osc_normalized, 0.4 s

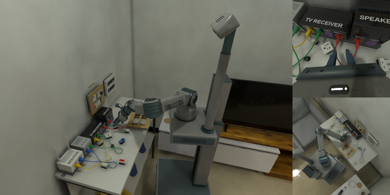R 598 44 78, 66 11 -75, 16 -99 -1, 29. Camera 262 1116 961, 7 -86 -51, -100 -9 1

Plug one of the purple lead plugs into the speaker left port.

[-0.052, -0.566, -0.011, -0.017, 0.004, 0.298, 0.48]
